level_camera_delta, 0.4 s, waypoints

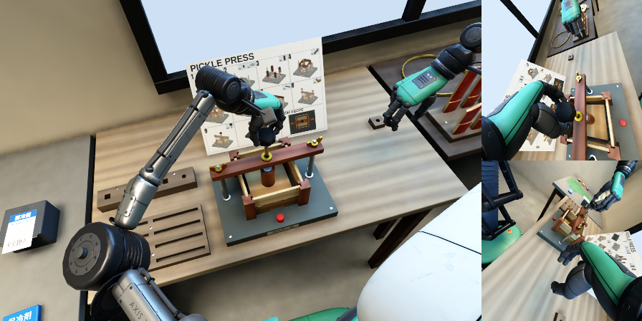R 361 599 528, 0 100 0, -96 0 -28, 44, tips 15 18 124, 23 76 125, 6 77 126, -10 40 66, -21 39 60. L 8 537 462, -3 100 -5, -71 -5 -70, 42, tips 15 -16 125, 24 -73 126, 6 -73 126, -10 -43 56, -22 -42 51. Base. Camera 796, -8 81 58, 100 10 0

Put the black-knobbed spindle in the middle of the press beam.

R500500500500500500499t500500500i500500500r500499499l500500499 L500514500500500500485t501487498i498507499m500507498r500500500l500500500 B500500500
